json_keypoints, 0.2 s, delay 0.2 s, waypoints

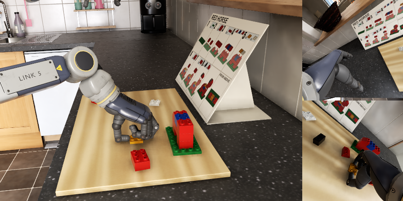R 476 -331 907, 1 0 -100, 96 -28 1, 16, tips 17 25 106, 17 67 107, 6 43 73, -10 40 65, -21 39 59. L 535 147 1218, 0 0 -100, -100 0 0, 96, tips 15 12 123, 21 -106 124, 4 -106 125, -13 -107 122, -28 -104 102. Base. Camera 286 -906 1253, 35 86 -36, 92 -39 -3
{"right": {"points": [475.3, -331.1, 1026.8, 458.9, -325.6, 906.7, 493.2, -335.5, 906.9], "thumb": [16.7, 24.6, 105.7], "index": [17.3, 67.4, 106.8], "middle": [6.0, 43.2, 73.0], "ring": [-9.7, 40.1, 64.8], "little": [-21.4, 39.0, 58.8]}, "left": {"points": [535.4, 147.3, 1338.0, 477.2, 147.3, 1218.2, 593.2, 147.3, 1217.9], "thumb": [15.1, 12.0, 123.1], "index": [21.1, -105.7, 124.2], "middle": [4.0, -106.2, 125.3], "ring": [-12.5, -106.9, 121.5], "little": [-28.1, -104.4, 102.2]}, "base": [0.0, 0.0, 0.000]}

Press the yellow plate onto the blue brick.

{"right": {"points": [478.7, -333.2, 1039.3, 469.0, -329.8, 919.3, 488.9, -335.5, 919.3], "thumb": [17.6, 32.2, 104.0], "index": [19.3, 58.3, 104.0], "middle": [6.0, 43.2, 68.8], "ring": [-9.7, 40.0, 60.5], "little": [-20.1, 40.0, 54.2]}, "left": {"points": [535.8, 146.9, 1338.1, 477.6, 146.9, 1218.2, 593.6, 147.0, 1218.1]}, "base": [-0.8, -0.5, -0.001]}
